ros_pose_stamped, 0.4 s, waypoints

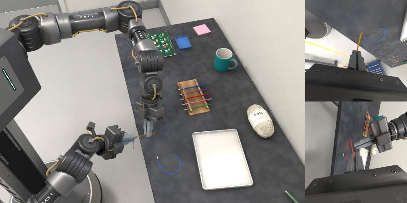R 514 168 150, 35 74 -57, 13 56 81, 2. L 545 240 103, 14 -49 -86, 94 -22 28, 3. Camera 857 -299 1081, -29 55 -78, 90 44 -3
right_pose: {position: {x: 0.5138, y: 0.1679, z: 0.1501}, orientation: {x: 0.140, y: 0.875, z: 0.445, w: 0.126}}
right_gripper: {position: 0.0024}
left_pose: {position: {x: 0.5447, y: 0.2396, z: 0.1029}, orientation: {x: 0.774, y: 0.574, z: -0.093, w: 0.250}}
left_gripper: {position: 0.0026}

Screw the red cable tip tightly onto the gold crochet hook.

right_pose: {position: {x: 0.5139, y: 0.1683, z: 0.1505}, orientation: {x: 0.492, y: 0.736, z: 0.459, w: -0.069}}
right_gripper: {position: 0.0036}
left_pose: {position: {x: 0.5445, y: 0.2399, z: 0.1025}, orientation: {x: 0.775, y: 0.574, z: -0.092, w: 0.249}}
left_gripper: {position: 0.0003}
